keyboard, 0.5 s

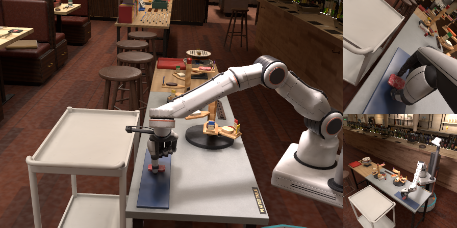R -24 758 1281, 0 100 0, 3 0 100, 27, tips 21 33 177, 22 100 178, 9 62 106, -14 57 94, -30 55 85. Base. Camera 789, 2 39 92, 100 -5 0

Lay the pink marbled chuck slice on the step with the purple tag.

> d1 r1 x22 thumb 1 7 0 index 1 -7 -1 middle 0 0 -1 ring 0 0 -2 little 0 0 -1
